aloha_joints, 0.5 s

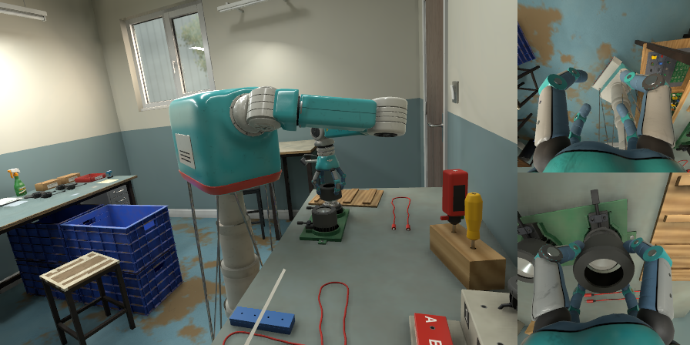R joints 67 48 -79 126 -108 85 -76, 323 -159 106, 1 -3 -100, 98 -20 2, 71, tips 0 -43 123, 43 0 123, 0 41 123, -41 0 123. L joints 38 95 -50 132 -94 75 39, 307 397 154, -1 0 -100, 99 -17 -1, 63, tips 0 38 123, 38 0 123, 0 -38 123, -38 0 123. Torso joints 512. Base. Camera -368 -1034 453, 42 88 -23, 88 -46 -13
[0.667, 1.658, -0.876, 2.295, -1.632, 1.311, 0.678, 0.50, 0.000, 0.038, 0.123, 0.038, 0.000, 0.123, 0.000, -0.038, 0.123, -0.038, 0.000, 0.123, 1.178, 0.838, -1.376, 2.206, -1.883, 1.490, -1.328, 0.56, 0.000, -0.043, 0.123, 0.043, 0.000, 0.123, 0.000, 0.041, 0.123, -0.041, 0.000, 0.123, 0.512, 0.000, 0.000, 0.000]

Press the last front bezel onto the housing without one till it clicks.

[0.667, 1.657, -0.876, 2.295, -1.632, 1.312, 0.678, 0.51, 0.000, 0.038, 0.123, 0.038, 0.000, 0.123, 0.000, -0.039, 0.123, -0.038, 0.000, 0.123, 1.125, 0.812, -1.421, 2.163, -1.964, 1.451, -1.342, 0.44, 0.000, -0.014, 0.114, 0.002, 0.002, 0.107, 0.000, -0.001, 0.105, 0.000, 0.002, 0.106, 0.512, 0.000, 0.000, 0.000]
